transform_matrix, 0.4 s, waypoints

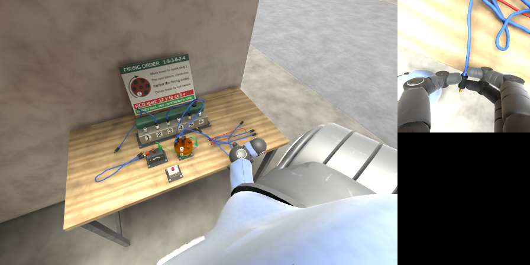R 393 -536 8, 31 2 -95, 7 -100 0, 7, tips 0 -16 158, 15 14 158, -15 14 160. Base. Head -38 50. Camera 113 -53 900, 51 -40 -77, -62 -78 0
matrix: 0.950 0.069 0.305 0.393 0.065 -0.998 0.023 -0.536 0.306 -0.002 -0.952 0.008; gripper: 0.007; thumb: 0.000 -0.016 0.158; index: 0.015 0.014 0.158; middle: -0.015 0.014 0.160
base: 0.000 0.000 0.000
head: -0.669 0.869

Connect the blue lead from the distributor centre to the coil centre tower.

matrix: 0.949 0.069 0.306 0.392 0.065 -0.998 0.026 -0.536 0.307 -0.005 -0.952 0.022; gripper: 0.000; thumb: 0.000 -0.012 0.156; index: 0.015 0.014 0.159; middle: -0.015 0.008 0.158
